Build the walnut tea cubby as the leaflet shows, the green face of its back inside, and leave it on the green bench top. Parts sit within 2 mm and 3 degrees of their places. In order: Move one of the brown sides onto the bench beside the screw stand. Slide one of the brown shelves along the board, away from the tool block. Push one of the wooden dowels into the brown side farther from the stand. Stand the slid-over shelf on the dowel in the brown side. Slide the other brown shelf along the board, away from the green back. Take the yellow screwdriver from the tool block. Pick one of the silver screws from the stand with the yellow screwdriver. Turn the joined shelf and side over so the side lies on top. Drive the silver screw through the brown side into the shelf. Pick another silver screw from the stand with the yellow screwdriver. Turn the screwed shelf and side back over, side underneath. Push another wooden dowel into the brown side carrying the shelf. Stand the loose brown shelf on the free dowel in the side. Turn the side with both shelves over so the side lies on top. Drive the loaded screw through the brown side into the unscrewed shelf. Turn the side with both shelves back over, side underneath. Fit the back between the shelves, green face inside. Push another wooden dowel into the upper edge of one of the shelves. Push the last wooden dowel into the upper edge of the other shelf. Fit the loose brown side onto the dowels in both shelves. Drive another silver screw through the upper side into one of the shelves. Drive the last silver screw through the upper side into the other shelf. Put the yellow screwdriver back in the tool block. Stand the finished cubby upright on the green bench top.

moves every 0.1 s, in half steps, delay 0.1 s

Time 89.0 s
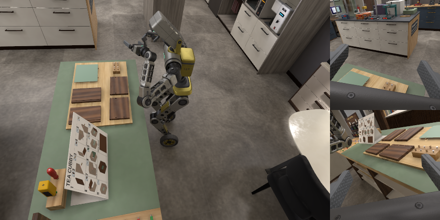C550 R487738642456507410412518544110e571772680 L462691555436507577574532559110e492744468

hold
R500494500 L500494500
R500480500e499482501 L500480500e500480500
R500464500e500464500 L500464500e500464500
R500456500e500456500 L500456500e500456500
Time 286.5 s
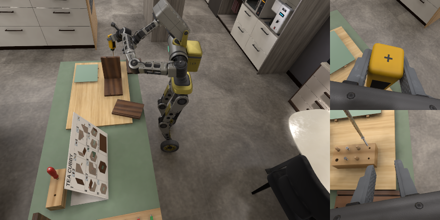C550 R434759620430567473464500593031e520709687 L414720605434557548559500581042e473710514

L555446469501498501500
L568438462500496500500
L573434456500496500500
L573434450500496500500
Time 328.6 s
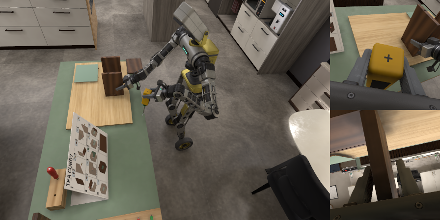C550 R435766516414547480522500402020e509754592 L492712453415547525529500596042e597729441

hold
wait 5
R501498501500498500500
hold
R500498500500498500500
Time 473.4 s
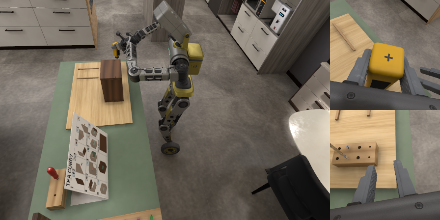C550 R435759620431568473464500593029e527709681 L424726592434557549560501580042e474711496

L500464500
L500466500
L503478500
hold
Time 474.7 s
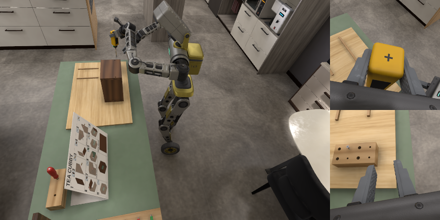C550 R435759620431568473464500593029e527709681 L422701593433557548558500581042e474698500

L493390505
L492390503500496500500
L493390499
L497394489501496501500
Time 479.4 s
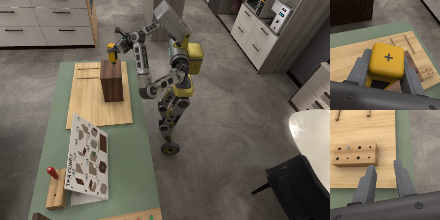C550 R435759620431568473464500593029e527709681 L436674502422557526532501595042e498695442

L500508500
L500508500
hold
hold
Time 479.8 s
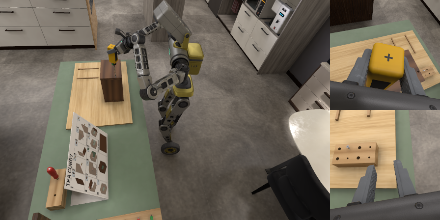C550 R435759620431567473464500593029e527709681 L437676503421556526532501595042e499696441

L499506499501500499500
hold
hold
hold
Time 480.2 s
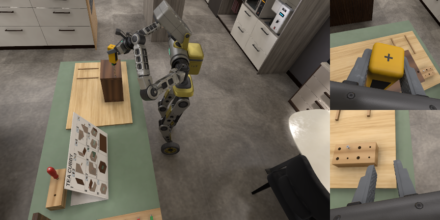C550 R435759620431567473464500593029e527709681 L437676502421556526531500595042e499696441

hold
hold
hold
hold
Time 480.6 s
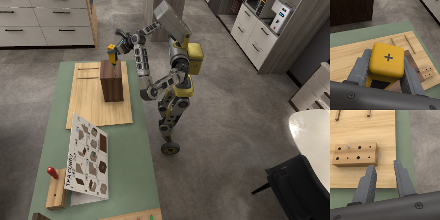C550 R435759620431567473464500593029e527709681 L437676502421556526531500595042e499696441

hold
L499504501
hold
L499506501
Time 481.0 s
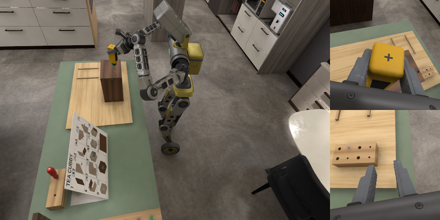C550 R435759620431567473464500593029e527709681 L437676502421556526531500595042e499696441

L499508501
L497514503
L496520502
L496524502
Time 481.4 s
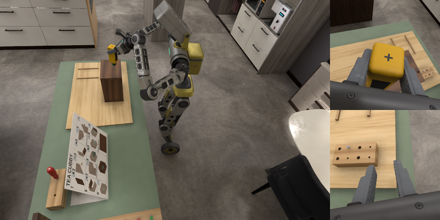C550 R435759620431567473464500593029e527709681 L437676502421556526531501595042e499696441

hold
L493526502
hold
hold
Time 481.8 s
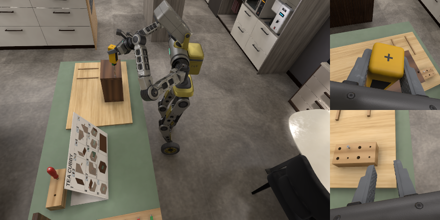C550 R435759620431567473464500593029e527709681 L437676502421555526531501595042e500697440

hold
hold
hold
L492524503
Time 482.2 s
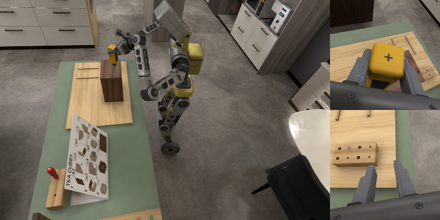C550 R435759620431567473464500593029e527709681 L437676502421555525531501595042e500697440

hold
L494524503
hold
hold
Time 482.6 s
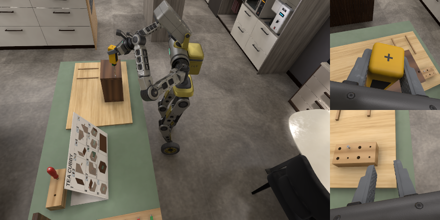C550 R435759620431567473464500593029e527709681 L437677502421555525531501595042e500697440

hold
L492522503
hold
L494522503
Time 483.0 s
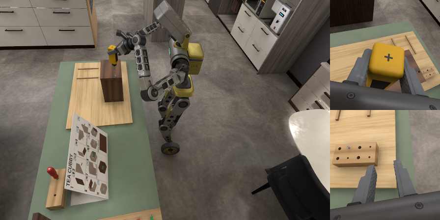C550 R435759620431567473464500593029e527709681 L437677502421556525531501595042e500697440

L494522503
hold
hold
L494522503
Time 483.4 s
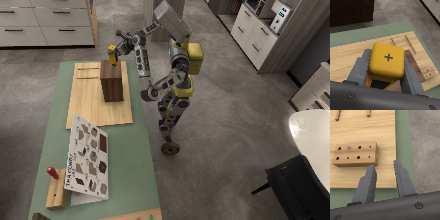C550 R435759620431567473464500593029e527709681 L437677502421555525531501595042e500697440

L494522503
hold
hold
L494522503
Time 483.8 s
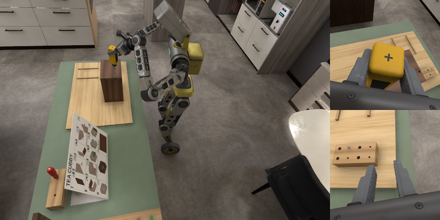C550 R435759620431567473464500593029e527709681 L437678502421555525531501595042e500697440

hold
hold
hold
L494522503
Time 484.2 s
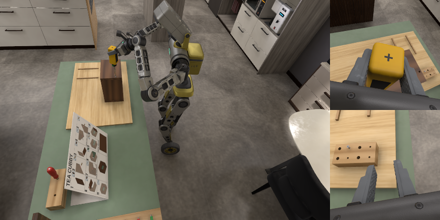C550 R435759620431567473464500593029e527709681 L437678502421555525531501595042e500697440

hold
hold
hold
L494522503
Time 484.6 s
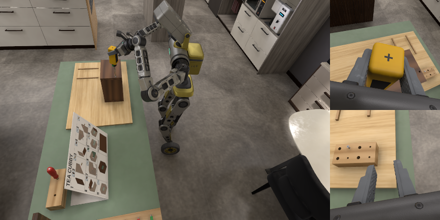C550 R435759620431567473464500593029e527709681 L437678502421555525530501595042e500698440

hold
L494522503
hold
L494522503
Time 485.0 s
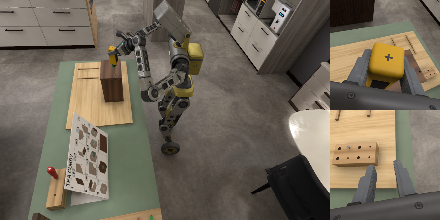C550 R435759620431567473464500593029e527709681 L437678502421555525530501595042e500698440

hold
L494522503
hold
L494522503
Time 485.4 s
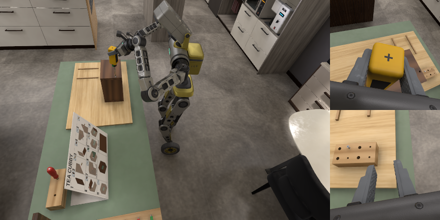C550 R435759620431567473464500593029e527709681 L437678502420555525530501595042e500698440

hold
L494522503
hold
L494524503
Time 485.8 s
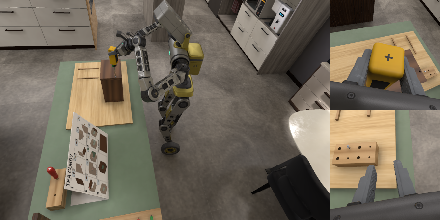C550 R435759620431567473464500593029e527709681 L437679502420555525530501595042e500698440

hold
hold
hold
hold
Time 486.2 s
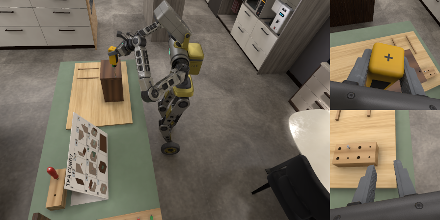C550 R435759620431567473464500593029e527709681 L437679502420555525530501595042e500698440

L494524503
hold
hold
hold
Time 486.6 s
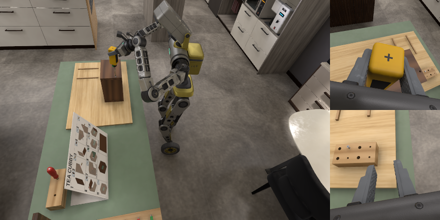C550 R435759620431567473464500593029e527709681 L437679502420555525530501595042e500698440

L494524503
hold
hold
L493524502
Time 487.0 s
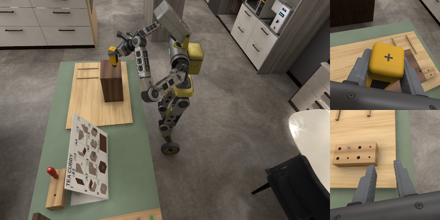C550 R435759620431567473464500593029e527709681 L437679502420555525530501595042e501698440

hold
L494524503
hold
hold
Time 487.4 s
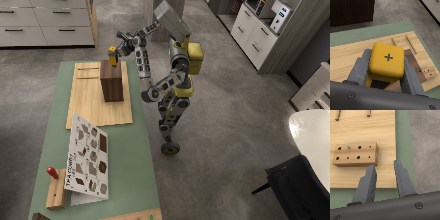C550 R435759620431567473464500593029e527709681 L437679502420555525530501595042e501698439

hold
hold
hold
hold
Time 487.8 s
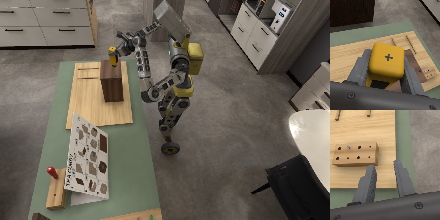C550 R435759620431567473464500593029e527709681 L437679502420555525530501595042e501698439

hold
hold
hold
hold
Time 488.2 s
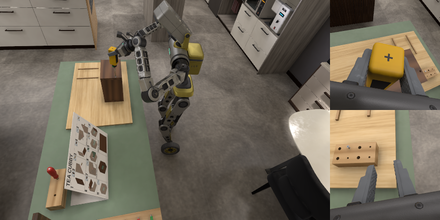C550 R435759620431567473464500593029e527709681 L437679502420555525530501595042e501698439

hold
hold
hold
hold
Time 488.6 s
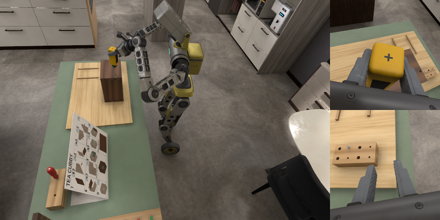C550 R435759620431567473464500593029e527709681 L437679502420555525530501595042e501698439

hold
hold
hold
hold
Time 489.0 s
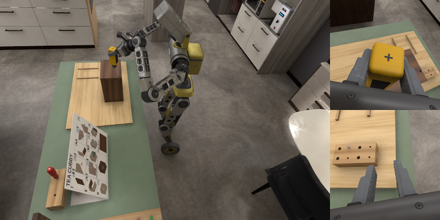C550 R435759620431567473464500593029e527709681 L437679502420555525530501595042e501698439

hold
L494522503
L494524503
hold
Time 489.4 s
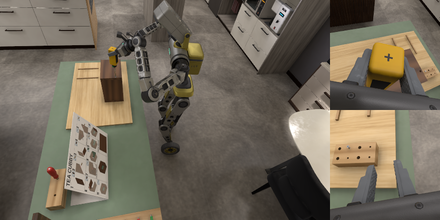C550 R435759620431567473464500593029e527709681 L437680502420555525530501595042e501698439

hold
hold
hold
L494524503
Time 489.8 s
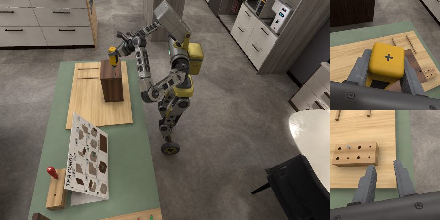C550 R435759620431567473464500593029e527709681 L437680502420555525530501595042e501699439

hold
hold
hold
L494526503
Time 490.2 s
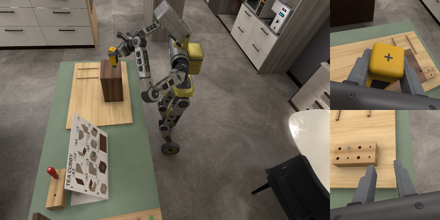C550 R435759620431567473464500593029e527709681 L437680502420555525530501595042e501699439

hold
hold
hold
L493528505
